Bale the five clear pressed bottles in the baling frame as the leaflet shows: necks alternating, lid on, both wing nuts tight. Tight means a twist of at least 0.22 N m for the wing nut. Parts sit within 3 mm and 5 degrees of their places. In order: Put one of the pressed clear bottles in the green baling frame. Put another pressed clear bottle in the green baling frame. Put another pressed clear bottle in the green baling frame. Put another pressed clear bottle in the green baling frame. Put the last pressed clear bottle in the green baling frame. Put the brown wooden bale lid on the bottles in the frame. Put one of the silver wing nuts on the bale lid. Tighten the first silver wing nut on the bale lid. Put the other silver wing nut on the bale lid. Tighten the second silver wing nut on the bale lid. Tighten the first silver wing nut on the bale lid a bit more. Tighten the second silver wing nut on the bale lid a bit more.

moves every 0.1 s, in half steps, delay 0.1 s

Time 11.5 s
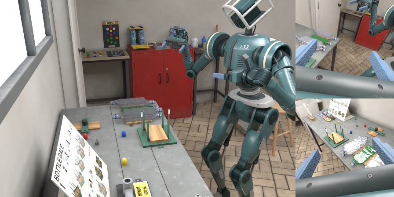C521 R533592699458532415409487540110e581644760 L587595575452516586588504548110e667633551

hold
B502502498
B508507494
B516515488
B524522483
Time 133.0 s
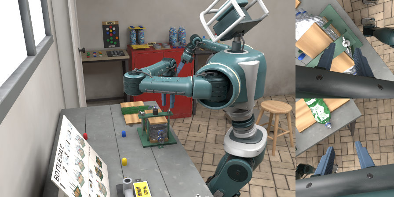C521 R545621683454588509516498599044e640598682 L521638586500600500575501434040e483587522

L465496495500462500500e496500476
L463498494500462500500e498498477
L465500492500462500500
L465498492500462500500
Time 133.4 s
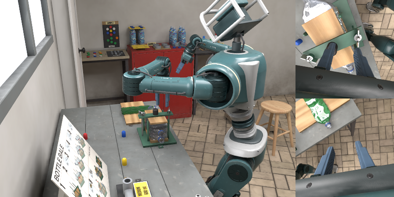C521 R544622683454588509516498599044e640599682 L513637585500600501590501457040e483585517

L466500494500462500500
L465500495500462500500
L465500495500462500500
L465500492499462501500
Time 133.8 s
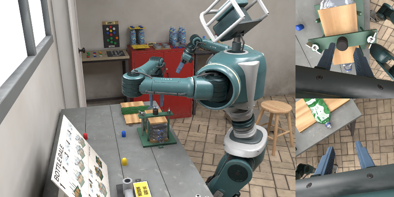C521 R544621683454588509516498599044e640599682 L506637584500600501599500484040e482585512

L465502492499462501500
L463502494500462500500
L465502495500462500500
L466500494500462500500
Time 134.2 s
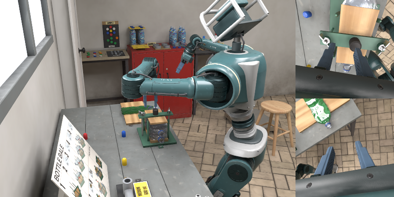C521 R544621683454588509516498599044e640599682 L498637582500600500599500512040e482585509

L466500494500464500500
L466500494500462500500
L468504495500464500500
L475514497500474500500
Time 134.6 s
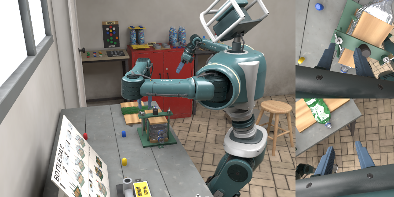C521 R544621683454588509516498599044e640599682 L491637581500600500592500539040e482586506

L484524498500484500500
L493520498
L499508499
hold
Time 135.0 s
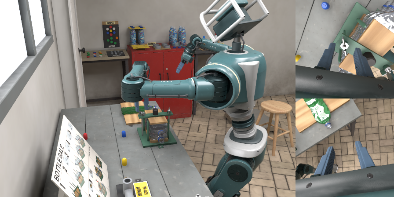C521 R544621683454588509516498599044e640599682 L488641580500600500587500548040e482588505

hold
L500514500501500501500
L499526499
L499530499
L500526500
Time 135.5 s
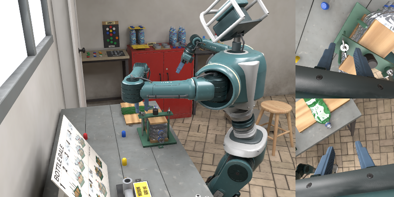C521 R544622683454588509516498599044e640599682 L488643580500600501587500548040e482589505

L501516501
hold
hold
L500500500499500501460
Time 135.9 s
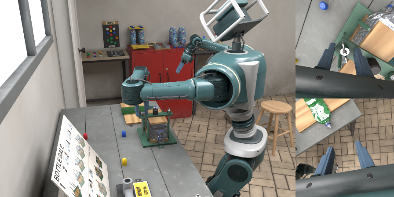C521 R544621683454588509516498599044e640599682 L488647580500600501587500548040e482591505

hold
L500500500500500500500
hold
hold
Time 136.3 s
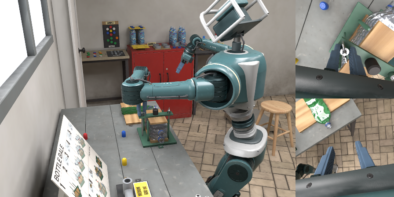C521 R544622683454588509516498599044e640599682 L488647580499600500587501548016e482590505

hold
L500500500500506500500
L500500500500528500500
L500500500500550500500e499490499
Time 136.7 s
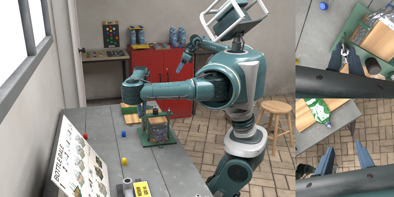C521 R544622683454588509516498599044e640599682 L488647580499600501591500542016e482590505

L500500500500542500500
hold
hold
hold
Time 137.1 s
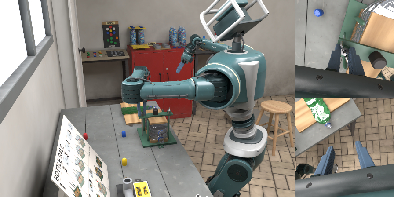C521 R544621683454588509516498599044e640599682 L488647580499600501597501525016e482589505

hold
L500500500500528500500
L500500500500550500500
L500500500500544500500
hold
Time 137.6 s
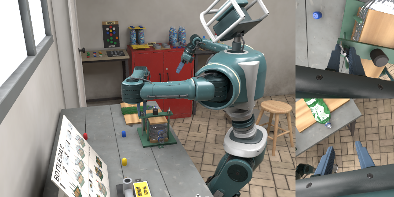C521 R545621683454588509516498599044e640599682 L488647580499600501599500512017e482589505

hold
hold
L500500500500512500523
hold
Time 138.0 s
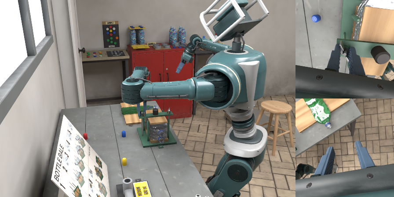C521 R545621683454588509516498599044e640599682 L488647580499600501600500506017e482589505

hold
hold
hold
hold
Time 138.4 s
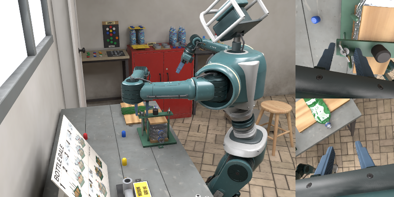C521 R544621683454588509516498599044e640599682 L488647580500600501600500501040e482589505

L500484500
L500458500
L497432494501500504530
L496412482503500509500
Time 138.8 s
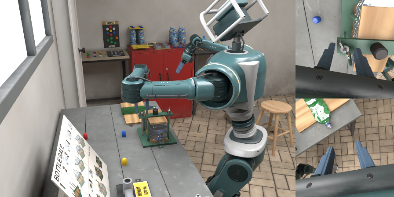C521 R544622683454588509516498599044e640599682 L488641580499600501600501501040e482586504

L491416459508500514500
L486438433514500523500
L483464416518500530500
L482474412519500532500
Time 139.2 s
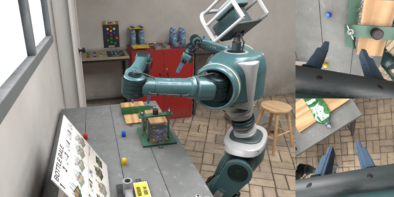C521 R544622683454588509516498599044e640599682 L486627572488599507599512501069e484581494

L483480422516500529500
L489484439512500521500
L494490462507500516500
hold
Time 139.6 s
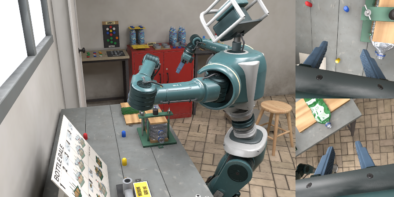C521 R544621683454588509516498599044e640599682 L483622555468593519595532504070e492582471

L499500499
hold
hold
hold
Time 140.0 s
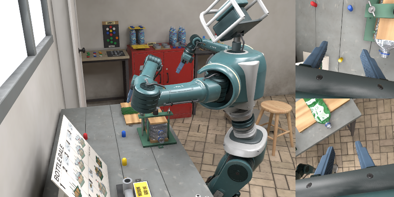C521 R544622683454588509516498599044e640599682 L483622553465591520594535504070e494582469

hold
hold
hold
hold
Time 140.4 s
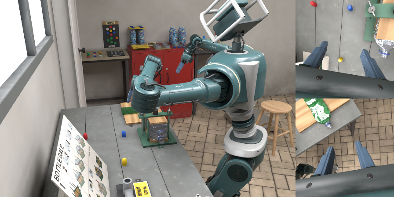C521 R544622683454588509516498599044e640599682 L483622553465592520594535504070e494582469

hold
hold
hold
hold
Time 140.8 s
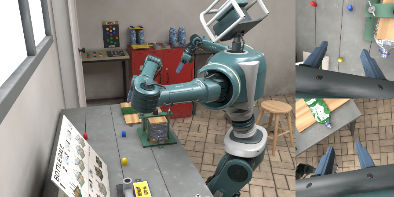C521 R544621683454588509516498599044e640599682 L483622553465592520594535504070e494582469

done
